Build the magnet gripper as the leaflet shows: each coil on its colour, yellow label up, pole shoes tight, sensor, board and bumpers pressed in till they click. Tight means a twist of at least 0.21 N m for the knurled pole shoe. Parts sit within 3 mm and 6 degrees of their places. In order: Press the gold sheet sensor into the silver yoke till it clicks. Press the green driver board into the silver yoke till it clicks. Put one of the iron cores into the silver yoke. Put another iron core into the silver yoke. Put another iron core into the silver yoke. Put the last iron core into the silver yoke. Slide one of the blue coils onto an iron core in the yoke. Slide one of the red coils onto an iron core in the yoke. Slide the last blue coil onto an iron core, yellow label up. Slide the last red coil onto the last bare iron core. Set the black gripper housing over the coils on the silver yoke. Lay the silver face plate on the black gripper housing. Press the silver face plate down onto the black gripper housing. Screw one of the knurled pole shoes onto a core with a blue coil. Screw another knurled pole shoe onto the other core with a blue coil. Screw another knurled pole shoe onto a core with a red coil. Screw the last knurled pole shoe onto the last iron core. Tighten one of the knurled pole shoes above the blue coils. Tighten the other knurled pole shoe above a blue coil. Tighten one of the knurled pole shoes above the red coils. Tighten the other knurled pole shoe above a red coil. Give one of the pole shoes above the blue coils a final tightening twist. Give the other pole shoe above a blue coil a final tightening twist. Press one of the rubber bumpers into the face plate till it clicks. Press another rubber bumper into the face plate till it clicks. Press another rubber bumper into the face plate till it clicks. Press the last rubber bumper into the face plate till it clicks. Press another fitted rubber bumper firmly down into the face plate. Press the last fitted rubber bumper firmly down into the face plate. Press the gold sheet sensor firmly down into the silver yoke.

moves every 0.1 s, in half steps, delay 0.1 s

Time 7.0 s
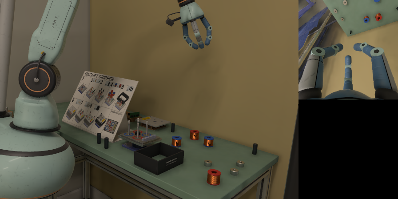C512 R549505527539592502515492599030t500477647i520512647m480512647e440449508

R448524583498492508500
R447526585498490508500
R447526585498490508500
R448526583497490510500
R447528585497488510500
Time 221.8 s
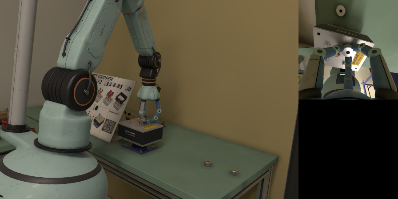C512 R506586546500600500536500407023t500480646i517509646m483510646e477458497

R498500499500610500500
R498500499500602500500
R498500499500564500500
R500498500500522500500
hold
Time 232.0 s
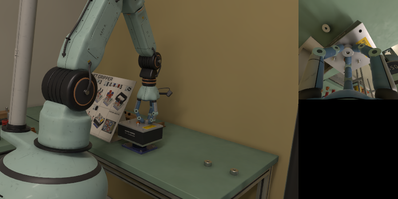C512 R506586546500600500465500406023t500480646i516510646m482510646e477458497

R498498499t500499500i501500500m500501500
R500496500i501500500m500501500
R500496500m500501500
R500490500
R500484500
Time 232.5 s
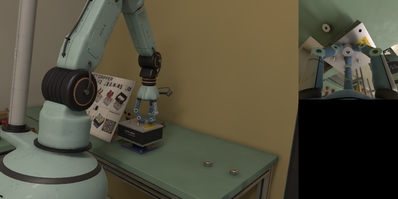C512 R506586546500600500465500406027t500477647i518510646m481511647e477457497

R500480500
R500480500i501501500
R500488500
Ri502501500
Rt500499500m499500500
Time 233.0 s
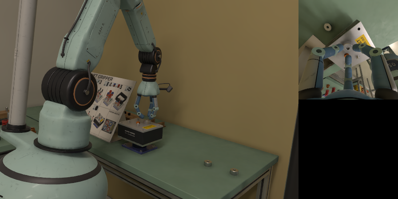C512 R506581546500600500465500406027t500478646i518511646m481511647e475456494

hold
Rt500496500i503502500m497502500
hold
Rm498501500
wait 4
R500500500500498500500
R500500500500496500500
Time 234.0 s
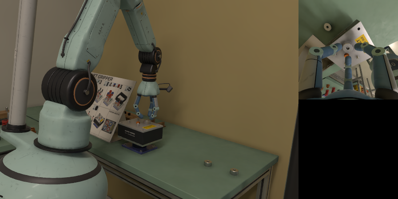C512 R506581546500600500466500406034t500474646i522513646m478513647e475456494

R500500500500486500500
R500500500500448500500
R500502500500410500500
R500506500500392500500
R500508500501388498500
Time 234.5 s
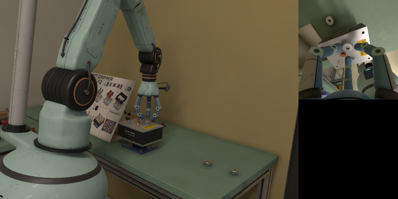C512 R506582546499600500513500401034t500474646i522513646m478512647e476456494

R500508500499386497500
R499508502498390499500
R499508502500388500500
R500508500500388500500
R500508500500388500500
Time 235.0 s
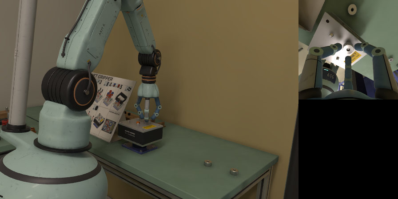C512 R506584546500600500593500464034t500474646i522513646m478512647e476457496

R500508500500388500500
R500506500500388500500
R500502500499386497500
R500500500499388497500
R500500500500388500500
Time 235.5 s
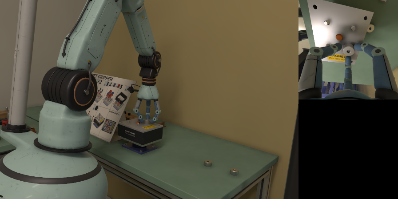C512 R506585546500600500576500565034t500474646i522513646m478512647e476457496

R500500500500388500500
R502500501498386499500
R500500500498388499500
R500500500500390500500
R500500500501390498500
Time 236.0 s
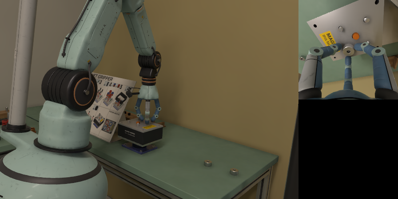C512 R506585546500600500481500598034t500474646i522513646m478512647e477457496

R500500500499386497500
R500502500498386499500
R500504500498388499500
R500502500500388500500
R500500500500398500500
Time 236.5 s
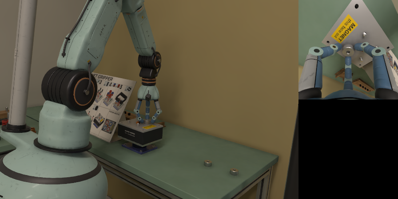C512 R506586546500600500405500530034t500474646i522513646m478512647e477457497

R500500500501436498500
R500502500501476498500
hold
R500500500
Rt500504500i497498500m504498500
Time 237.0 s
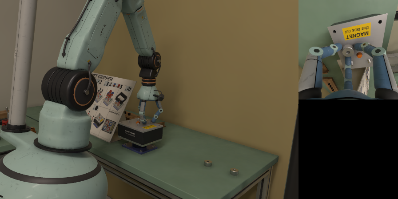C512 R506586546500600501400500491034t500474646i522513646m478512647e477457497

hold
R500500500500502500500i497498500m504498500
Rt500504500i497498500m505497500
R500500500500504500500t500504501i497498501m500500499
R500500500500506500500t500499500i496498500m500500499
R500500500500512500500t500504498i494497497m508495496
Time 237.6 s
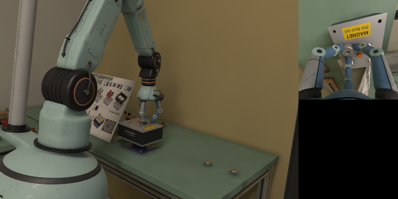C512 R506586546500600501400500493026t500479647i518511647m481511647e477457497

R500500500500526500500t500509495i488494493m515491493
R500500500500540500500t500511495i488493493m516491493
R500500500499548502500m514491494
R500500500499550502500t500509496i487495494
R501500498500550500500
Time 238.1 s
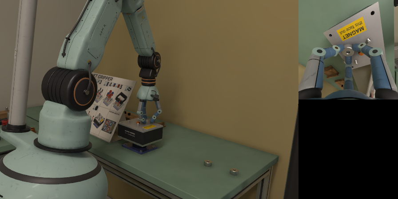C512 R506586546500600500403500526024t500480646i518509646m483511646e477458497

R501500498500548500500m512490493
R500500500500548500500t500510496i486494493m514490492
R500500500500548500500t500511495i484493492m516489491
R501500498500550500500t500510496i486494493m514490493
R501500498500550500500t500509497i487495494m512490494
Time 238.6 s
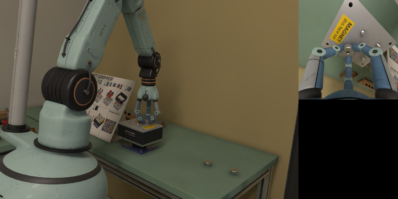C512 R506586546500600500425500566023t500480646i517509646m483511646e477458497

R500498500502548501500t500509496i486494493m513490493
R500500500502548501500t500511495i484493492m515488491
R501500498499550502500t500510495i486495493m514490492
R500500500499550502500t500509496m513490493
R500500500500550500500t500510496i485494493m515489492
